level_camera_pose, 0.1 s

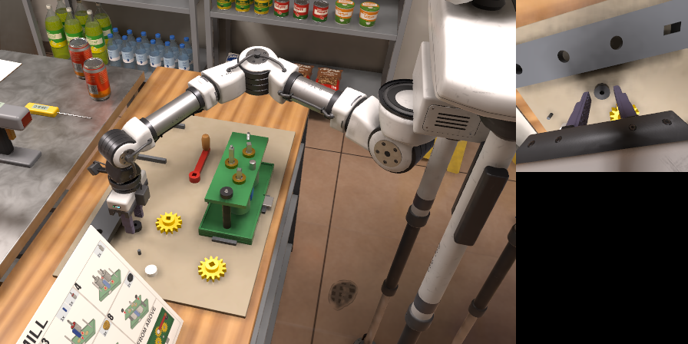R -269 896 784, 0 100 0, 22 0 98, 42. Base. Camera 938, 2 68 73, 100 -3 0
R433724446500600500522500598042 B500500500

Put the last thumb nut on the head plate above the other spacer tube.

R433727446500600500522500598042
